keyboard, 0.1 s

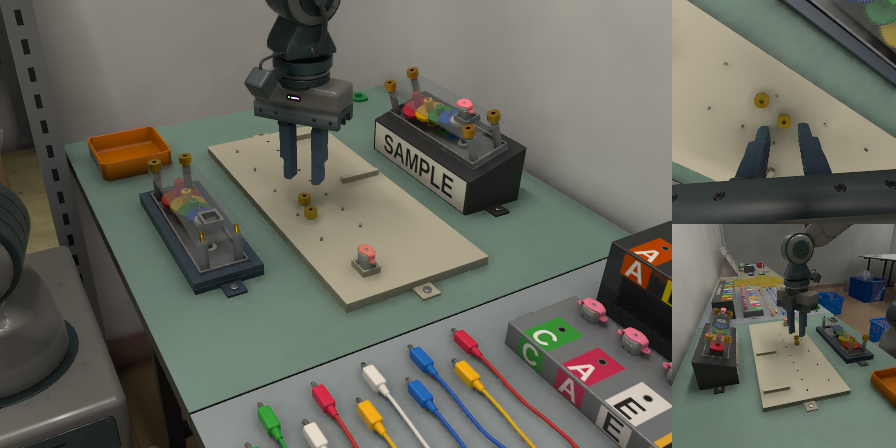R -35 395 762, 0 100 0, -92 0 40, 28. Camera 1275, 1 53 85, 100 -1 0

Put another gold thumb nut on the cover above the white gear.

> f7
